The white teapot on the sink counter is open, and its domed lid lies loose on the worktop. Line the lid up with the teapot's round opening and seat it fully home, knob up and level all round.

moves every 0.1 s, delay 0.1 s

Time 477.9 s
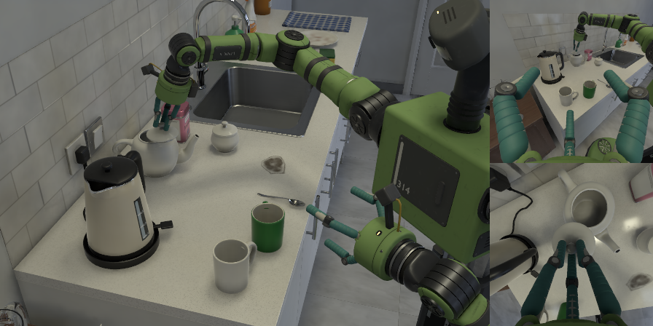C533 R445673561468594512512491599019e529628575 L536640422441507580570456556102e620681358

R490499509
hold
R498499502500501501500
hold
hold
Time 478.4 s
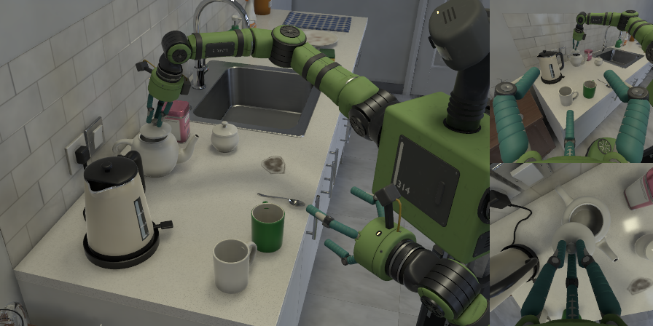C533 R440673565467593514516491598019e527625573 L536640422441507580570456556102e620681358

hold
R497501511
R493504522
R489509532
R488515534
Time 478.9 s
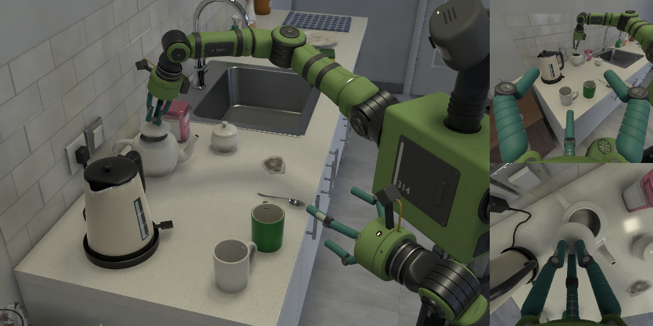C533 R439674570467593514516491598019e527625572 L536640422441507580570456556102e620681358

R491520526
R494524516
R498523507e497511502
R500519503e498509502
R500515501500500500500e498506501
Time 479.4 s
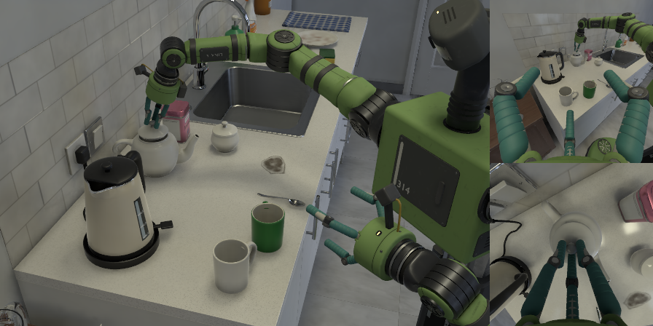C533 R436682577467593514516491598019e525627572 L536640422441507580570456556102e620681358

R500511500e500505501
hold
hold
R500504500
hold
hold
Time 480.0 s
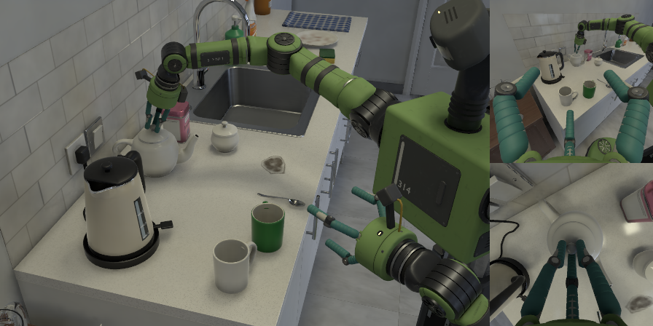C533 R436684577466593514516491598019e525630572 L536640422441507580571456556102e620681358

R499501500500500500500
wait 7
R499501500500500500517
hold
hold
R500499500
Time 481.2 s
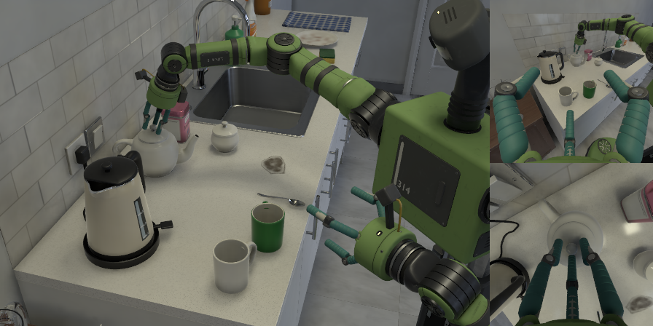C533 R436685577467593514516491598037e525630572 L536640422441507580570456556102e620681358

R501497500
R504490498500500499500
R507481497500500499517
R511466495
R514453494500500500533
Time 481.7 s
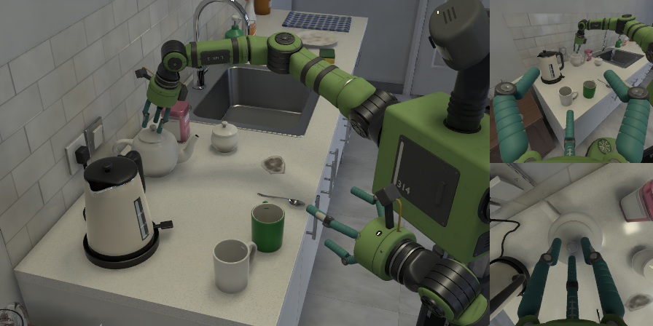C533 R437682576467593514516491598038e526629573 L536640422441507580570456556102e620681358

R516444493
R517442493
R514449494
R511459496
R507474498
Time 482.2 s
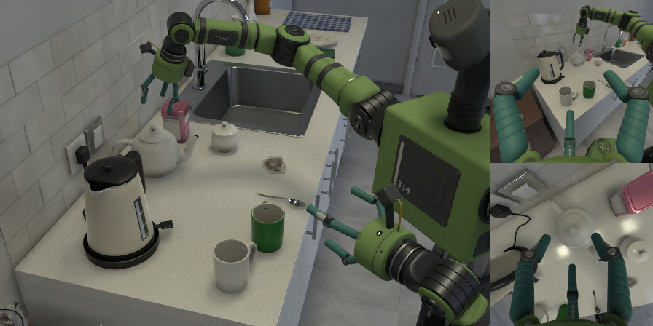C533 R443661574467593514516491598071e530623574 L536640422441507580571456556102e620681358

R503486499
hold
hold
hold
hold
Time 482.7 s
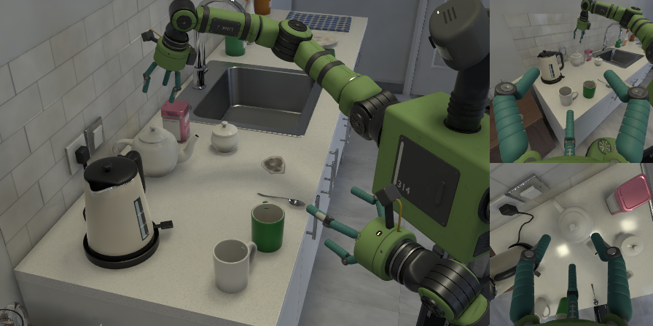C533 R444656573467593514516491598071e530621574 L536640422441507580571456556102e620681358

hold
hold
hold
hold
hold
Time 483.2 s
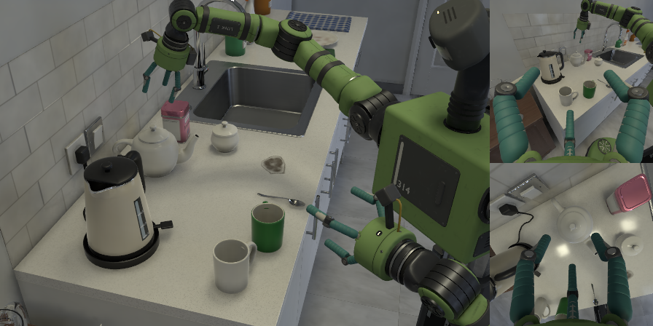C533 R444656573467593514516491598071e530621574 L536640422441507580570456556102e620681358

hold
hold
hold
hold
hold
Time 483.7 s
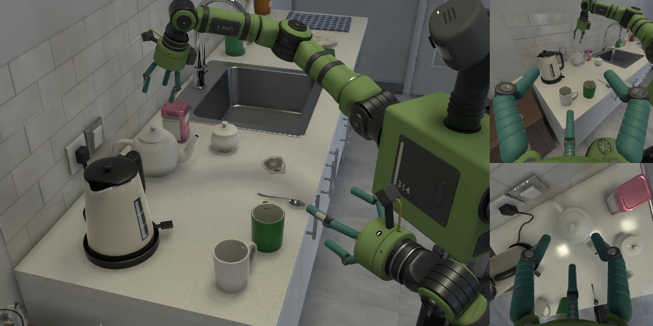C533 R444656573467593514516491598071e530621574 L536640422441507580570456556102e620681358

done
